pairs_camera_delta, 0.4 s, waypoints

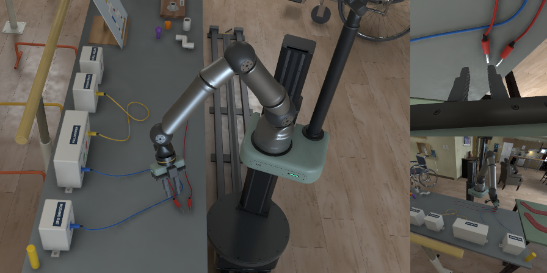R -113 193 1802, 14 90 42, 87 -32 38, 26. Base. Camera 1523, 10 -68 -72

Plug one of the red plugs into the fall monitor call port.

position x=+13 y=+13 z=+25 rotation rx=+0.0 ry=-5.7 rz=-4.8 | base forward=+0 left=+0 turn_left=+0.0
